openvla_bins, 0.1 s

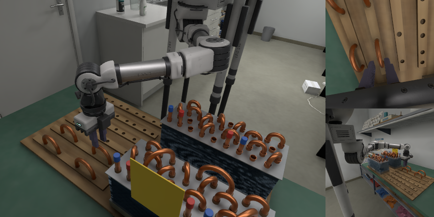R -202 102 665, -7 80 59, 54 -47 70, 22. Base. Camera 596, 7 -80 -59

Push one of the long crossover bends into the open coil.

128 132 131 129 129 128 51 128 128 128
